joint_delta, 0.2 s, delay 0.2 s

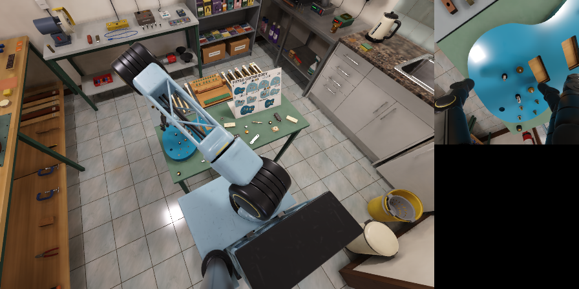R joints -22 68 -17 90 32 29 111, 747 109 108, -2 -2 -100, -58 -81 3, 135, tips 0 -80 176, 30 121 160, 0 77 178, -30 124 157. Torso joints 824. Camera -1 172 1118, 43 -23 -87, -48 -88 0

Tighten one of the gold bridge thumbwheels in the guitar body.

R559483582515335452171475t500511500i500503497m500483499r500500501
